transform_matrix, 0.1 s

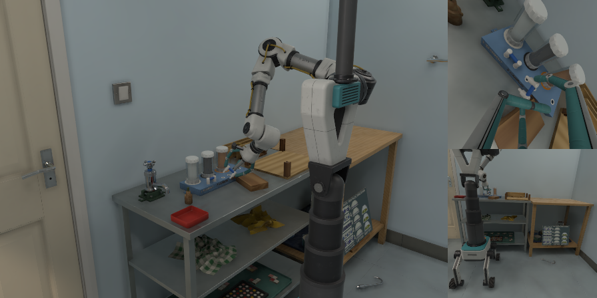R 496 -27 887, 71 1 -70, 27 -93 26, 72, tips 0 54 154, 31 19 200, -32 19 200. Base. Camera -608 1134 1506, 67 -68 -30, -72 -70 -1
matrix: 0.650 0.268 0.711 0.496 0.375 -0.927 0.006 -0.027 0.660 0.263 -0.703 0.887; gripper: 0.072; thumb: 0.000 0.054 0.154; index: 0.031 0.019 0.200; middle: -0.032 0.019 0.200
base: 0.000 0.000 0.000

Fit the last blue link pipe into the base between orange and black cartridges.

matrix: 0.426 0.563 0.708 0.512 0.793 -0.609 0.008 -0.041 0.436 0.558 -0.706 0.887; gripper: 0.057; index: 0.026 0.018 0.199; middle: -0.027 0.018 0.199
